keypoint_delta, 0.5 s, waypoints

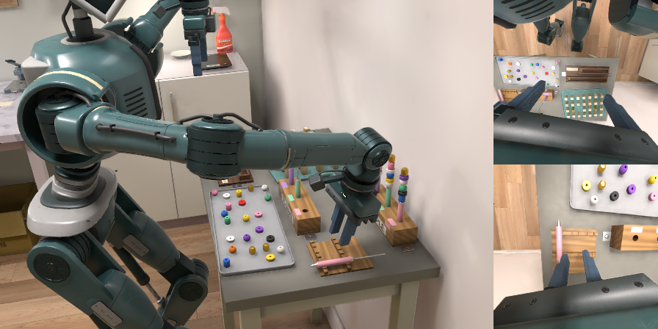R 155 613 837, -21 97 11, -40 -19 89, 26. L -134 353 1209, 0 100 0, 3 0 100, 110. Base. Camera 1478, -3 47 88, 100 6 0

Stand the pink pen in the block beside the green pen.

R522506493460483453479502461 L500500500 B500500500
